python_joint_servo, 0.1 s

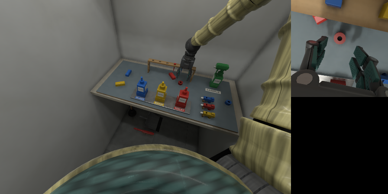R joints 142 27 -2 103 -30 -40 43, 713 -441 104, -1 1 -100, -61 -79 0, 62. Torso joints 659. Camera 127 -19 644, 63 -14 -76, -22 -97 0
arm.servo_j([2.474, 0.463, -0.043, 1.798, -0.530, -0.691, 0.753])
arm.gripper.move(0.062)
torso.move(0.659)

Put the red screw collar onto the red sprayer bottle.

arm.servo_j([2.461, 0.461, -0.046, 1.803, -0.532, -0.667, 0.755])
